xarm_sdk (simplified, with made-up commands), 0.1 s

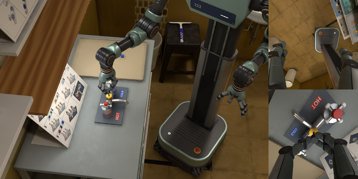R 536 -307 980, 0 0 -100, 96 -28 0, 9, tips 0 -13 145, 12 12 146, -12 13 147. L 243 249 971, -1 -2 -100, -7 -100 2, 126, tips 0 75 145, 12 -74 147, -12 -74 147. Base. Camera 1306 462 2244, -51 -40 -76, -61 79 -1
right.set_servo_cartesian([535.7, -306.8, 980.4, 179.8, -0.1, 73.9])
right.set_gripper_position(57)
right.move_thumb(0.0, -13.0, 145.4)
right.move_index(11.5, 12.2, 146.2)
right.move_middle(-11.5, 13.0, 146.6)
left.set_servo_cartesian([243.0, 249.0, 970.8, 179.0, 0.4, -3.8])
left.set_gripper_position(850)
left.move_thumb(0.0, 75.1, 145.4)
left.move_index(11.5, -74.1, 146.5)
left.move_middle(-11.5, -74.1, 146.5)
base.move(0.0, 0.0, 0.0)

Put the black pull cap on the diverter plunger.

right.set_servo_cartesian([535.4, -307.1, 978.4, 179.8, -0.1, 73.9])
right.set_gripper_position(0)
right.move_thumb(0.0, -3.2, 141.6)
right.move_index(11.5, 5.8, 144.3)
right.move_middle(-11.5, 5.2, 143.8)
left.set_servo_cartesian([243.0, 249.0, 970.7, 178.9, 0.4, -3.8])
base.move(-0.1, 0.0, 0.0)
